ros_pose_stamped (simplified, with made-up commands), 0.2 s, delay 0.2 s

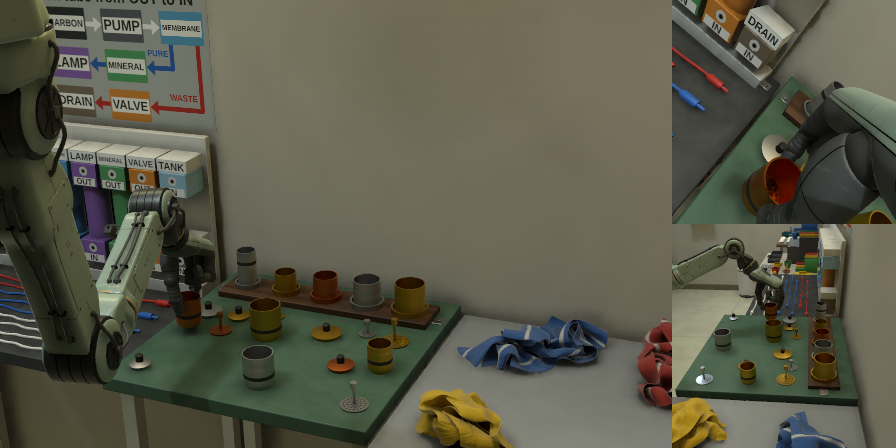R 579 280 68, 0 0 -100, 94 35 0, 28, tips 19 22 149, 20 85 150, 8 52 83, -13 48 74. Base. Camera -595 -1107 895, 71 61 -36, 64 -77 -4
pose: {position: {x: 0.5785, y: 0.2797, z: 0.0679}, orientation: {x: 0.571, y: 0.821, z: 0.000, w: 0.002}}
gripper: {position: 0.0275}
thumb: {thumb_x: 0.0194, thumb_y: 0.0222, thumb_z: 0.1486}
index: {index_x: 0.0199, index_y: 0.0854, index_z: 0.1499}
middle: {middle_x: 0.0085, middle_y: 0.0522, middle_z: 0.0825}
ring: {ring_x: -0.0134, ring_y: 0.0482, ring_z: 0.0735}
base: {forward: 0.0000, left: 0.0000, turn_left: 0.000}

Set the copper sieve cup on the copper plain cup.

pose: {position: {x: 0.6379, y: 0.2462, z: 0.1126}, orientation: {x: 0.571, y: 0.821, z: 0.000, w: 0.001}}
gripper: {position: 0.0130}
thumb: {thumb_x: 0.0205, thumb_y: 0.0359, thumb_z: 0.1466}
index: {index_x: 0.0215, index_y: 0.0727, index_z: 0.1475}
middle: {middle_x: 0.0085, middle_y: 0.0528, middle_z: 0.0772}
ring: {ring_x: -0.0134, ring_y: 0.0496, ring_z: 0.0691}
base: {forward: 0.0001, left: 0.0000, turn_left: 0.000}
